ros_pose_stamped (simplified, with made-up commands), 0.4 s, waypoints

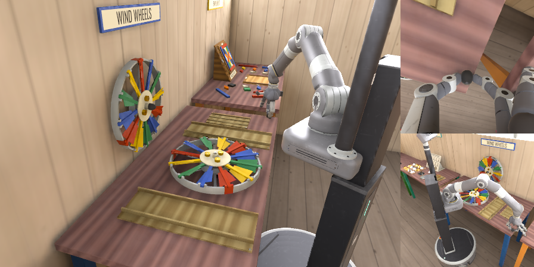R 564 -429 824, 0 0 -100, 70 -72 0, 21, tips 0 -24 175, 30 119 162, 0 21 177, -30 118 162. Base. Camera -291 1060 1520, 63 -63 -46, -70 -71 2
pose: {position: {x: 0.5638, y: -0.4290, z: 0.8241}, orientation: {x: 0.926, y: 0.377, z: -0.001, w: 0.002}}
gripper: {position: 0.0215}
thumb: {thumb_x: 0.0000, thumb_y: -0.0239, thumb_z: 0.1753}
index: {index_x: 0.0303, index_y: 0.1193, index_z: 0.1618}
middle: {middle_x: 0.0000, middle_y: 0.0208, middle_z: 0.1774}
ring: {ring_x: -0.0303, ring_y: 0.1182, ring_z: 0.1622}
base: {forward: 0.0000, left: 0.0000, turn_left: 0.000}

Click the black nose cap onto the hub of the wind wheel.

pose: {position: {x: 0.5631, y: -0.4278, z: 0.8263}, orientation: {x: 0.926, y: 0.377, z: -0.002, w: 0.000}}
gripper: {position: 0.0066}
thumb: {thumb_x: 0.0000, thumb_y: -0.0090, thumb_z: 0.1704}
index: {index_x: 0.0303, index_y: 0.1084, index_z: 0.1700}
middle: {middle_x: 0.0000, middle_y: -0.0003, middle_z: 0.1684}
ring: {ring_x: -0.0303, ring_y: 0.1076, ring_z: 0.1692}
base: {forward: -0.0001, left: 0.0000, turn_left: 0.001}
